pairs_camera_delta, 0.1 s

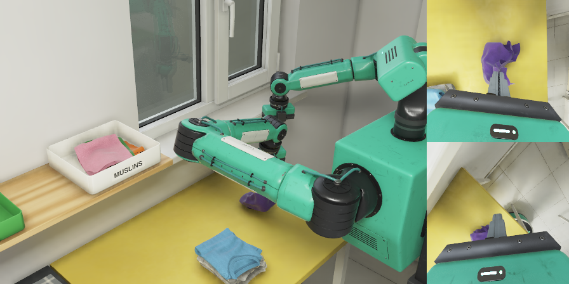R 237 -26 1981, -1 87 49, 98 -10 19, 0. L 171 122 1789, -8 79 61, 92 -19 35, 2. Base. Camera 1907, 0 -87 -49

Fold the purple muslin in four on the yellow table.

R: position x=+0 y=+0 z=+0 grip=+1 | L: position x=+8 y=+26 z=-7 rotation rx=+1.3 ry=-0.1 rz=+0.2 grip=-2 | base forward=+0 left=+0 turn_left=+0.0
